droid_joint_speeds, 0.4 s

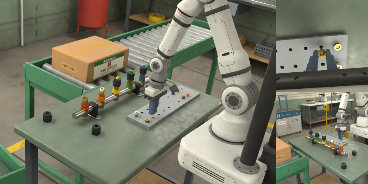R joints -3 25 137 -1 18 0, 414 14 52, 0 0 -100, -6 100 0, 18. Torso joints 520. Base. Camera -378 1245 866, 52 -73 -45, -77 -63 12

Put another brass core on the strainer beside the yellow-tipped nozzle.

[-0.19, -0.06, -0.50, 0.02, 0.56, 0.17, 0.89, 0.000, 0.000, 0.000, 0.000]
